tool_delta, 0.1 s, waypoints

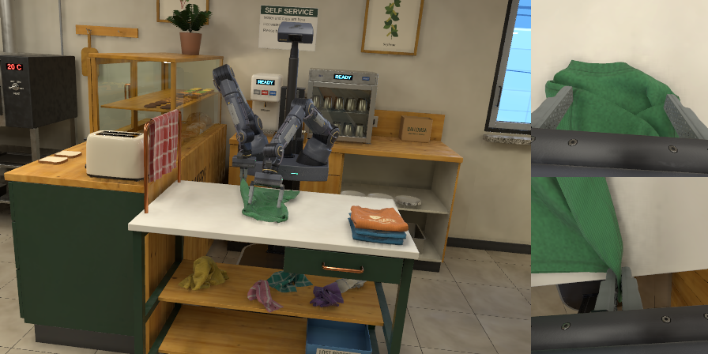R -72 640 2227, 0 100 0, -99 0 14, 5. L 32 612 1818, -12 87 -48, -97 0 24, 110. Base. Camera 1452, 2 27 96, 100 -6 0

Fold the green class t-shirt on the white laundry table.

R500500500500500499502 L484507471498493503460 B500500500
